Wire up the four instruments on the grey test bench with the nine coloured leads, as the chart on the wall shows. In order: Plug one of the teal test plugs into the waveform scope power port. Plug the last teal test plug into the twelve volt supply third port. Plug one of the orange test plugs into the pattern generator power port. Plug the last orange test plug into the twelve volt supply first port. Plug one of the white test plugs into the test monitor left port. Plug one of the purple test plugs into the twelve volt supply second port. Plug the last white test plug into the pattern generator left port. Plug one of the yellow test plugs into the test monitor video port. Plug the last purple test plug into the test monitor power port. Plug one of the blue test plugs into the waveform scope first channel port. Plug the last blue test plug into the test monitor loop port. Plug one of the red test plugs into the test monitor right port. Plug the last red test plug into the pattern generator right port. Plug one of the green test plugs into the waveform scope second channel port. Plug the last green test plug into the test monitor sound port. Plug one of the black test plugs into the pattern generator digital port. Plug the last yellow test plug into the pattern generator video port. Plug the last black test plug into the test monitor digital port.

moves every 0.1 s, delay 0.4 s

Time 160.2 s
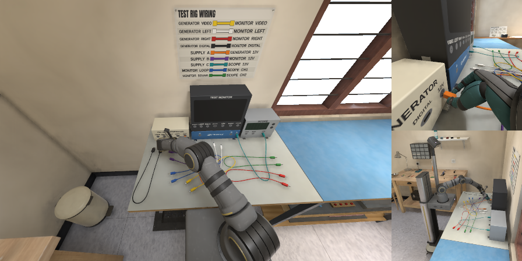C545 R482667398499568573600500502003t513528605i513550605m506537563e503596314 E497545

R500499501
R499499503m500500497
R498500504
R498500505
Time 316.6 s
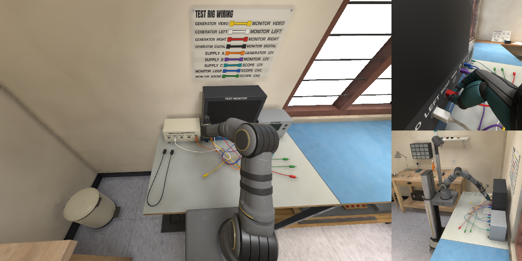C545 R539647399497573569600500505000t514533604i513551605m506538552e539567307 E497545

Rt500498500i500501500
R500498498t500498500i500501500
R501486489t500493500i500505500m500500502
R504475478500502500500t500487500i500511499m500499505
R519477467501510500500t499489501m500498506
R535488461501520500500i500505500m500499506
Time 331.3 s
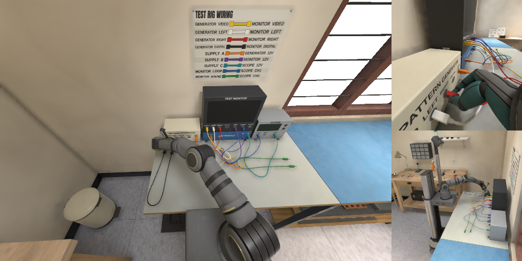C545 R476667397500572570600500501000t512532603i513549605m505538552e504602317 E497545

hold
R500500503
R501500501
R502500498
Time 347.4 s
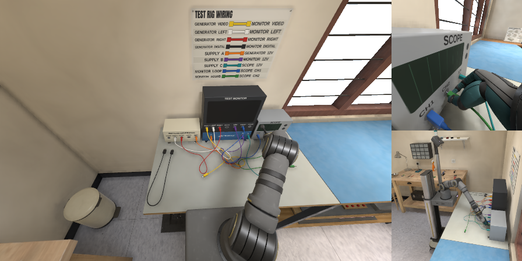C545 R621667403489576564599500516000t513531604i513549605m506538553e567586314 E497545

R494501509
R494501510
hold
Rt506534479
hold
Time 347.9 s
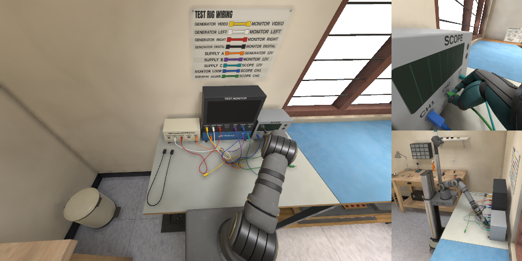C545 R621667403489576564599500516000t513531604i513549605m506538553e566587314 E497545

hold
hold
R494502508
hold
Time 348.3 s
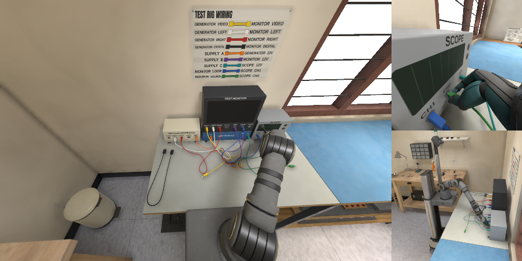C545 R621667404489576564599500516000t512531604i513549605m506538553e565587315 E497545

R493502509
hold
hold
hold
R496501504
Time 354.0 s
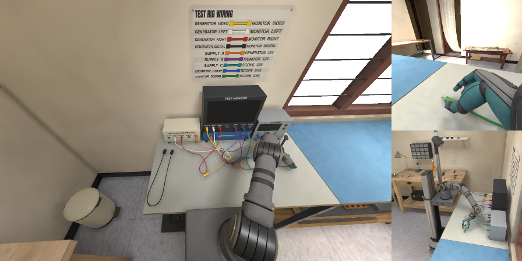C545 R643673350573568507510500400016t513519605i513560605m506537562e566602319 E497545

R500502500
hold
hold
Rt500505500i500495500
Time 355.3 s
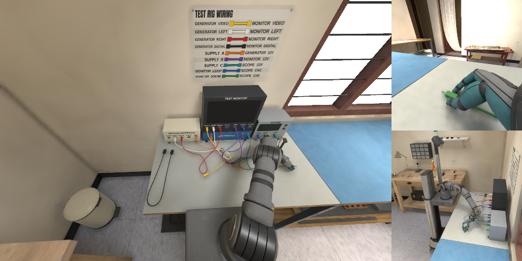C545 R644677350573568507510500400004t513528605i513551606m506537562e567605319 E497545

Rt501512496i502489496
Rt500508497i501491497
Rm500500497
hold
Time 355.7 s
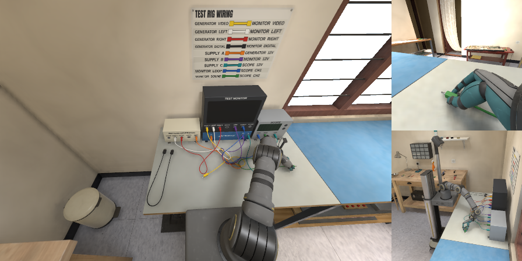C545 R644677350573568507510500400001t513530605i514549605m506537561e567605319 E497545

R500491500m500500497
R499475500e493480499
R493460504500494500500t501509497m500500498
R482451511500485500500
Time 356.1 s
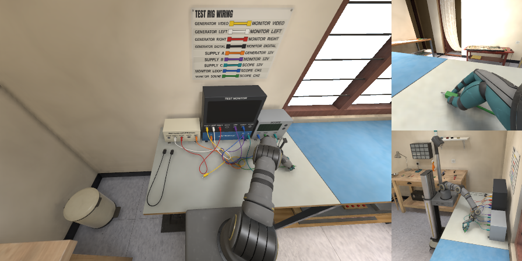C545 R644677350573568507510500400001t513529604i513549605m506537558e567605319 E497545

R470450517500476501500m500500498
R461454521499470501500t502511497i502490497m500500498
R457462523499467501500t502512496i502488495
R456473525499466501500t502514495i502486494m500501499
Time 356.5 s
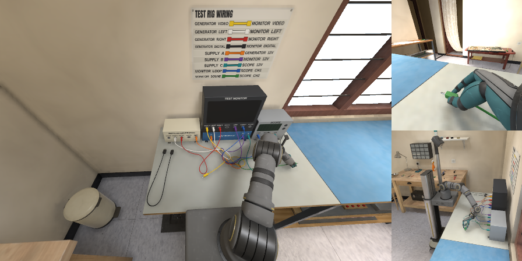C545 R642666352572568512517500401001t513529604i513549605m506537555e562594319 E497545

R456482526499465501500t502516494i502484493m500501499
R457489527499465501500t502518493i503483493
R457492527499465501500i503482493
R457492527499465501500
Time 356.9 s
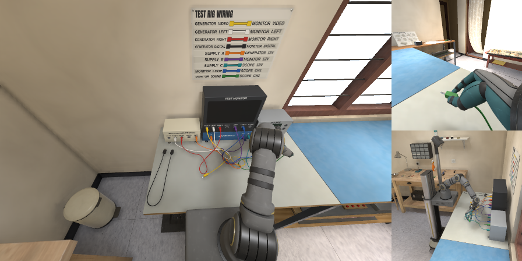C545 R628652361562569538552500415001t513530604i513549605m506537553e551574312 E497545

R457490527499464501500t503518493
R457488527499464501500t504515495i497485493
R458485528499464501500t507516494i496483492
R460484529499466501500t509517493i499482491
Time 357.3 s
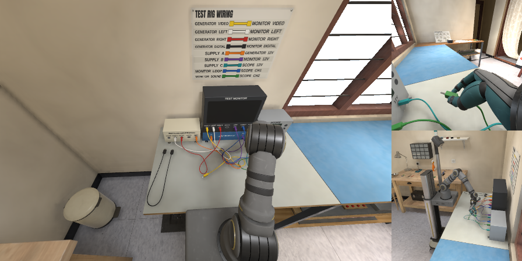C545 R612648371540570559583499444000t512531604i519548606m506538553e544565305 E497545

R466488530499471501500i501482492
R477498531499481501500
R488506530500490500500
R495511526500496500500t503516494i498484492
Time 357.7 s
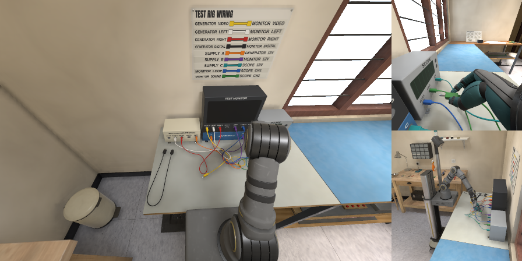C545 R596644381512571569599500484000t511530604i516548605m506538553e541560299 E497545

R498509519t503510497i495489495
R500505511t503508498i496491497
Ri500492497
hold
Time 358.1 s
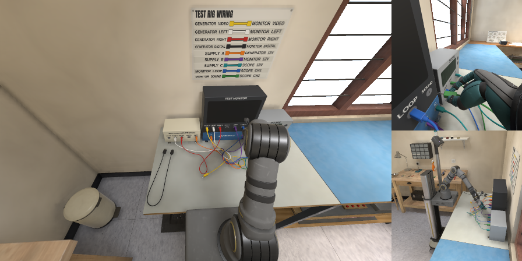C545 R590645391499572570600500501000t514530604i518548606m506538553e541562302 E497545

Rt501509497
hold
hold
R500500501499495500500
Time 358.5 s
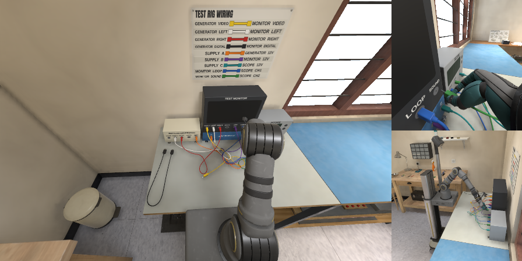C545 R589646394499572570600500501002t516529605i513549605m506538553e541564304 E497545

R500500503497491500500
R501500505497490500500t500508497
R501500506498492500500
R500500506499495500500
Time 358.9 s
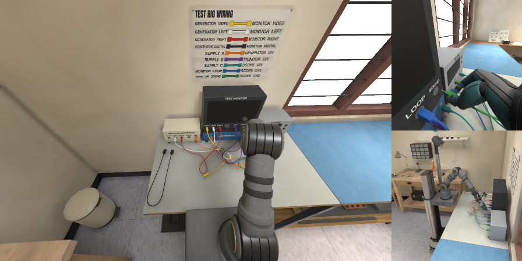C545 R589646394498572570600500502001t516530604i513550605m506538553e541564304 E497545

R500500506
R499500507
R499500508
hold
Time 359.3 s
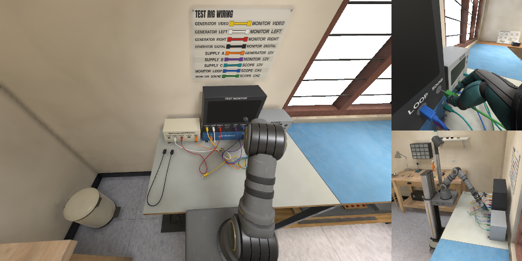C545 R589646396492574567599500512001t515529604i513549605m506538553e543564304 E497545

R499499504t499508498
Rt499509498i501490497
Rt500511497i502488496
Rt501513495i503487495
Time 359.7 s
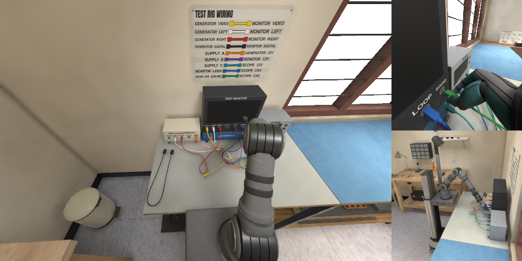C545 R589646398491574567599500513002t515529604i513549605m506538553e543565305 E497545

Rt501518493i503482492
Rt503528486i506472485m500500501
R499501502t504535479i507465477
R499501503i508465477
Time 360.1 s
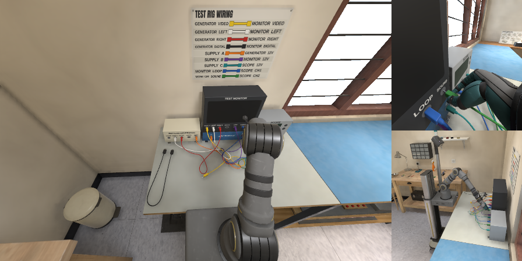C545 R589646399491574567599500513001t514530604i513549605m506538553e542565306 E497545

R498500505
R498500506m500500499
R498500507
R498501507
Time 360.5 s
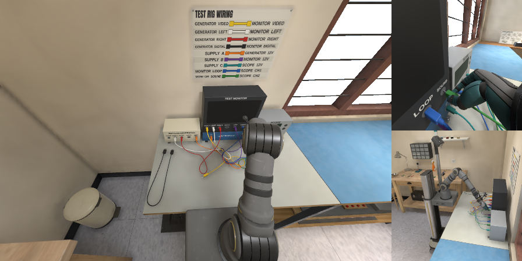C545 R589646399491574567599500513000t514531604i513549605m506538553e542565306 E497545

R497500507
R497500507
R497501508
hold
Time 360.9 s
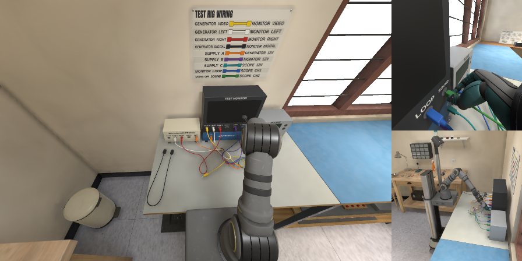C545 R589646400491574567599500513000t514532604i513549605m506538553e542566307 E497545

hold
hold
R496501507
R496500508
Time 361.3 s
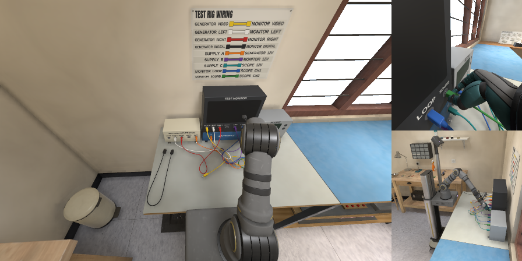C545 R589646401492574567599500512000t513532604i513549605m506538553e542567308 E497545

R496500509
R496501510
hold
R496501507
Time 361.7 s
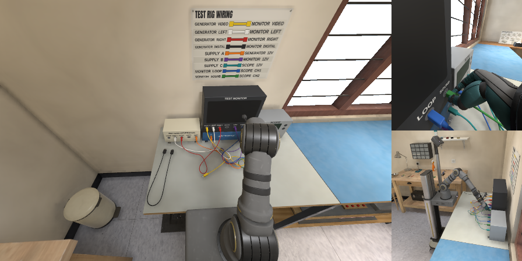C545 R589646401492574567599500512000t513532604i513549605m506538553e541567308 E497545

hold
hold
R497500504
R498501502
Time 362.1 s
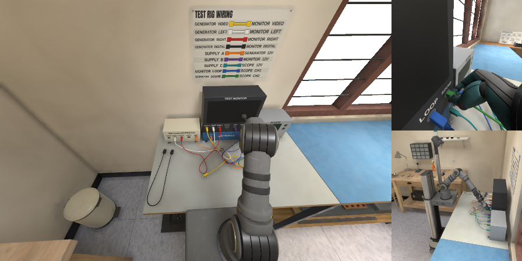C545 R589646402492574567599500512000t513532604i513550605m506538553e541567308 E497545

R498501499
R499500497
hold
hold
hold
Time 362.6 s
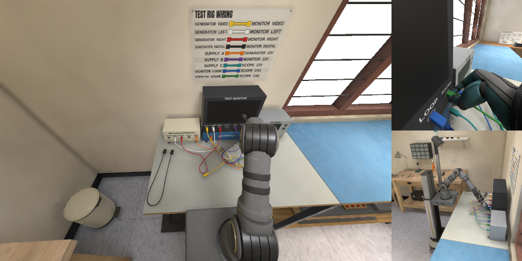C545 R589646402492574567599500513000t513532604i513549605m506538553e541567308 E497545

hold
R499500500t502518493i504480491
R499500501t499500500i500499500
Rt500499500i500501500
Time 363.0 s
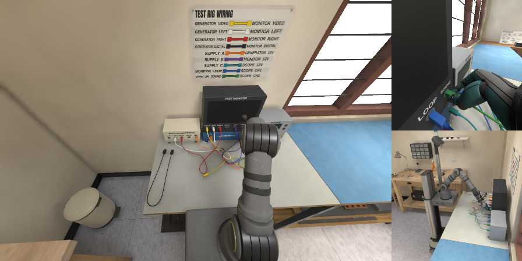C545 R589646401491574567599500513000t514532604i513549605m506538553e542566307 E497545

Rt500499500i500501500
R500500501t500498499i500501499
R500498499t500498500i500501500
R501489491t500491500i500508499m500499504
R501479480t499489501i500512500
R502476465501500500500i500509500m500499506
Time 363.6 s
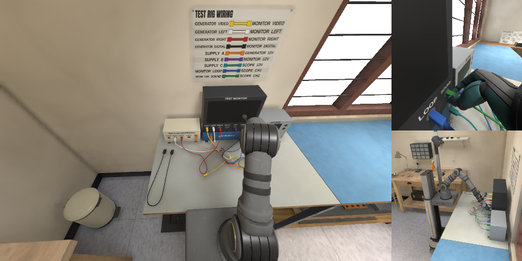C545 R589646401491574567599500513003t514530604i513552606m506538553e542567307 E497545

R503480454503500500500t499494500i500503500m499500505
R503489449504501501500i500499500m499500505
R503497449504500501500
R502501455504500501500m500500502
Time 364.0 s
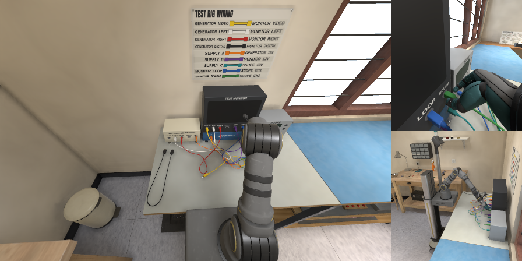C545 R589642397491574567599500513016t514521604i513561605m506537556e542562301 E497545

R501502463
R500497474503500501500
R500493483
R501493491501500500500
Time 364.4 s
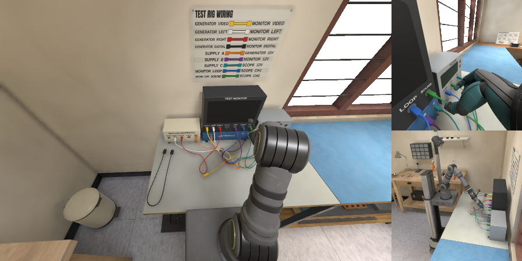C545 R590638380491571570599500513020t513517604i513562605m505536561e545554288 E497545

hold
hold
hold
hold
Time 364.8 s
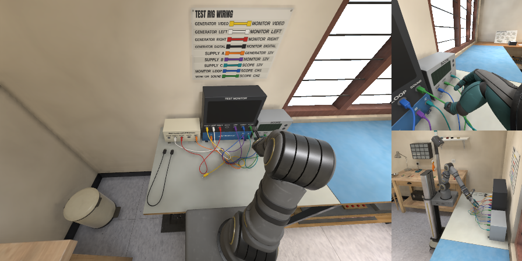C545 R590637371491568573599500513020t513517604i513562605m505536562e545552282 E497545

hold
B500504500
B500515500
B499530500
B498544500
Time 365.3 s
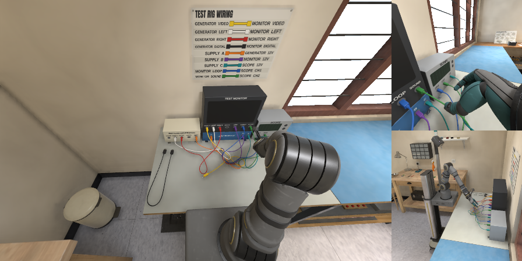C545 R590636370491568573599500513020t513517604i513562605m505536562e545551281 E497545

B498553500
B499555500
B499552500
B499544500
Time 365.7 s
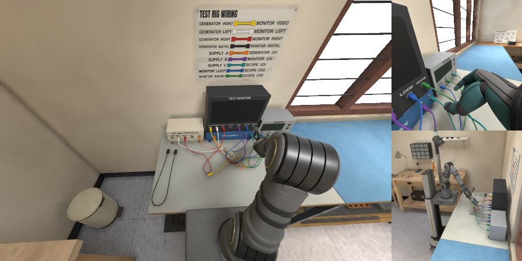C545 R590637370491568573599500513020t513517604i513562605m505536562e544551281 E497545

B499531500
B499515500
hold
hold
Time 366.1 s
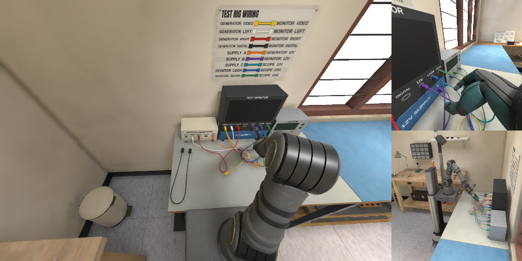C545 R590636370491568573599500513020t513517604i513562605m505536562e546551281 E497545

hold
hold
R489498500500501500500t500496500i500503500
R477497499500502500500
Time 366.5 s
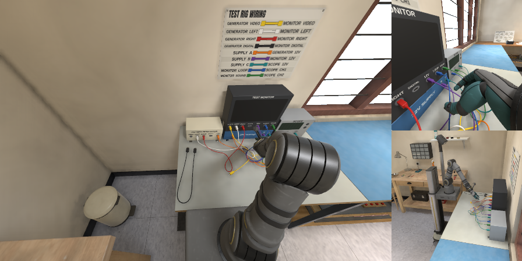C545 R590636370491568573599500513020t513517604i513562605m505536562e544551281 E497545

R460502498500503500500
R447508496500503500500
R440514495500504500500
R437516495499504500500
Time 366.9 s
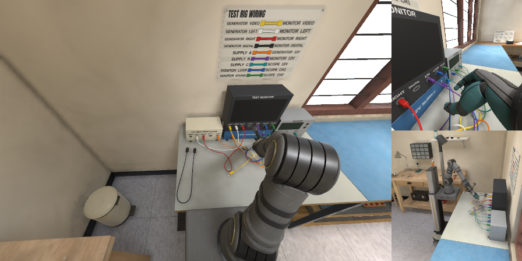C545 R587636370492568573599500512023t513514604i513564605m505537562e543551280 E497545

R437517495499505500500
R437517495499505500500
R437517495500504500500
R437516495500504500500
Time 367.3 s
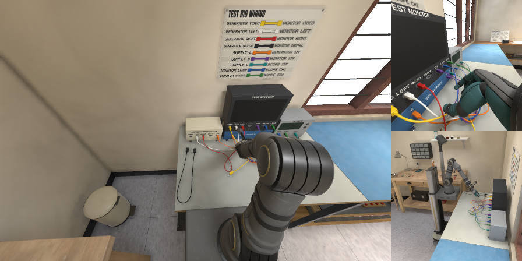C545 R568639369495568573600500507025t513513604i513565605m505537562e539551280 E497545

R437516495500504500500
R436516495500504501500
R436516495500504501500
R436516496499504501500
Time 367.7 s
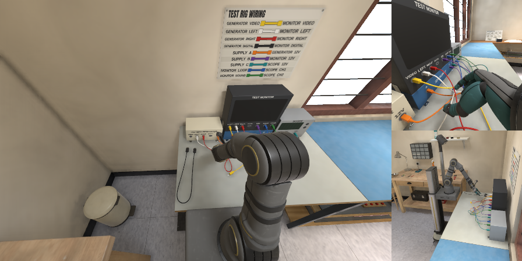C545 R546645367499568573600499502025t513513604i513565605m505537562e533553286 E497545

R437516495499504500500
R438516496500504500500
R441516496500504500500
R446516497500504500500
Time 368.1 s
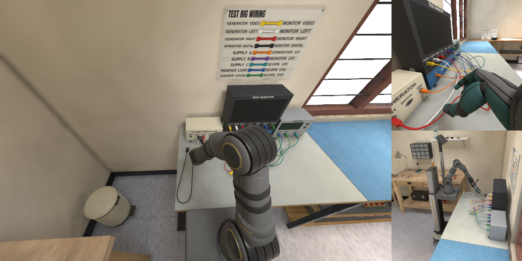C545 R524651365503568573600500497025t513513604i513565605m505537562e525558294 E497545

R458517500
R470519504500502501500
R484519508
R494518509
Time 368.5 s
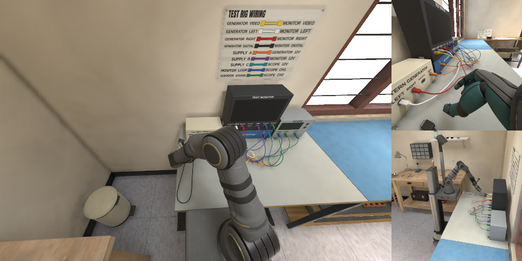C545 R503656364507568573600499491025t513513604i513565605m505537562e515567301 E497545

R500512507
hold
hold
hold
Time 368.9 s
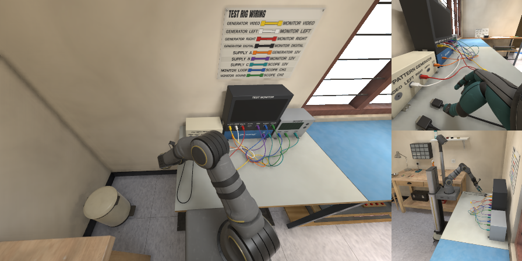C545 R495663366508568573599500489025t513513604i513565605m505537562e509575306 E497545

hold
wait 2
R502500501
hold
hold
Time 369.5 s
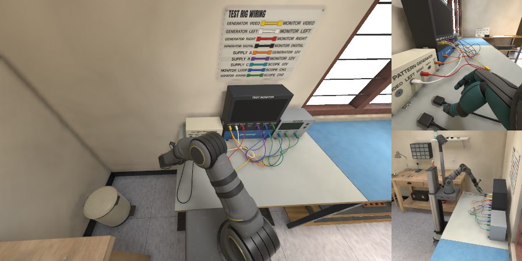C545 R495665367508568573599500489025t513513604i513565605m505537562e509576306 E497545

R501499500
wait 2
R504504510t500503500i500498500
R507510520t500509499i500492499m500500499
R509515527t500503500i500497500m500500501
R508517528501500500500t500499500i500501500m500500501
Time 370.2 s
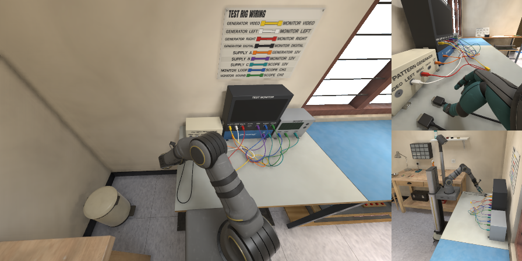C545 R495665367508568573599500489025t513513604i513565605m505537562e509576306 E497545

R507517522t500497501m500500501
R505516514
R503516507500500500500
R501515502
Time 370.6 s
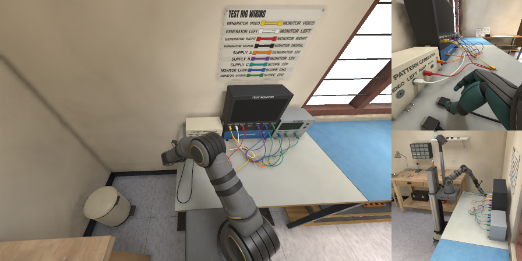C545 R497669375508568573599500489019t513517604i513561605m505536562e509581310 E497545

R501512501
R501508500
hold
hold
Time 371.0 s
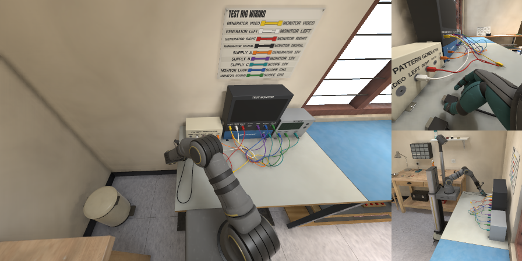C545 R498675378508568573599500489022t513515605i513563605m505536563e508586313 E497545

hold
Rt500504500i500498500
Rt500506500i500495500
Rt500506500
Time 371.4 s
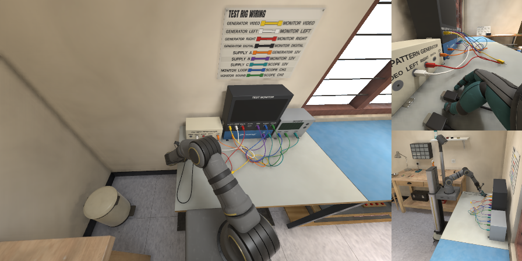C545 R499677378508568573599500489022t513516605i513563605m505536563e507587313 E497545

Rt500506500i500496500
Rt500505500i500496500
Rt500505500i500496500
Rt500505500i500496500
Rt500505500i500495500
Rt500503499i500497499
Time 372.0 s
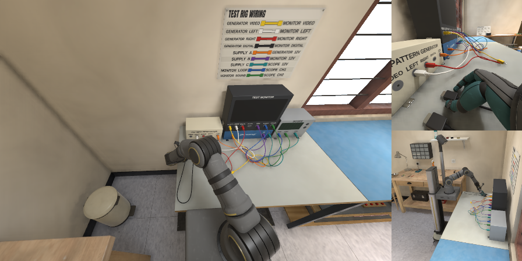C545 R499677378508568573599500489012t513523605i513558605m505536563e507587313 E497545

Rt500508497i501493498m500500498
Rt501513495i502488496m500500497
Rt501514495i502487496
Rm500500497
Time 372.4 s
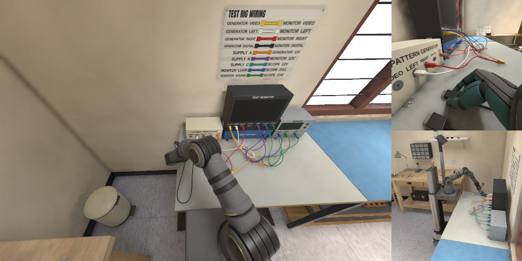C545 R499677378508568573599500489007t513526605i513555606m505536563e507587313 E497545

Rm500500497
R501497500t501512496
R501483500i501486496m500500497
R503467501
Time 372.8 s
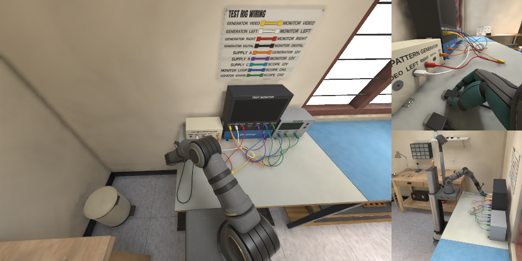C545 R499677378508568573599500489005t513528604i513555605m505537559e507587313 E497545

R515454503499498500500
R529451506499497500500i502487496m500500498
R546460510498495500500
R556474513497493500500
